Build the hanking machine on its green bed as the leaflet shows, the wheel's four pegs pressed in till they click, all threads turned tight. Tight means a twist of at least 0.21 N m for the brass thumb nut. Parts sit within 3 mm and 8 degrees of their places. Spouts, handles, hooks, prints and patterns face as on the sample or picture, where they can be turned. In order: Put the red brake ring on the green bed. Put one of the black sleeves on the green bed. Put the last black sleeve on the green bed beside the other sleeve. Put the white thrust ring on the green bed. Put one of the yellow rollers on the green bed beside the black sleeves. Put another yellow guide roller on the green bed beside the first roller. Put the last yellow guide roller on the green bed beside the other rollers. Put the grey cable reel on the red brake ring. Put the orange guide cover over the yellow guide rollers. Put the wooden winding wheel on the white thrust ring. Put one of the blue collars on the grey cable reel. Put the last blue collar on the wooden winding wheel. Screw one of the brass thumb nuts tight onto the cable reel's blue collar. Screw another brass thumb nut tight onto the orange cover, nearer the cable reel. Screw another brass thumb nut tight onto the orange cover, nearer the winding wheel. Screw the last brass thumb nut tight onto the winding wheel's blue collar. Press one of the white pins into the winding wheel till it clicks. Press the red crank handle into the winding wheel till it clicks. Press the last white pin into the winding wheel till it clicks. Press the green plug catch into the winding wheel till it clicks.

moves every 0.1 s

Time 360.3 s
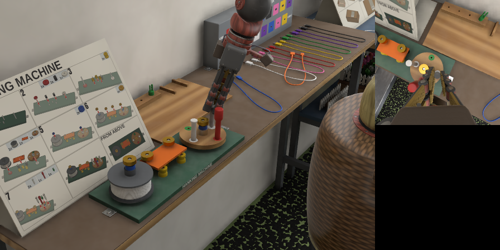C530 R517667561469595502515503599014e589515531

R503509500
R504509500
R504511499
R504513499
hold
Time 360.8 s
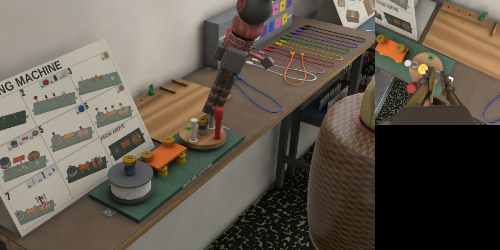C530 R517668561467594503515503599014e589516531

R504513498499500498500
hold
R505513498
hold
R504509498
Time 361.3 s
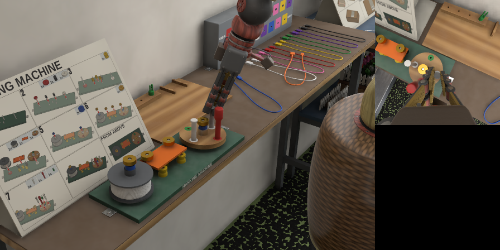C530 R517668561467594502515503599014e589516531

R503505498500500497500
R502501498501500496500
R501498497502500496511
R501498497
hold
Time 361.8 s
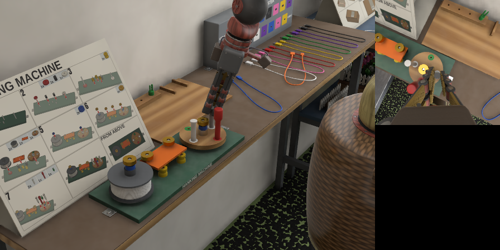C530 R517668560471596505516500599014e585513532

R502498499
hold
hold
hold
hold
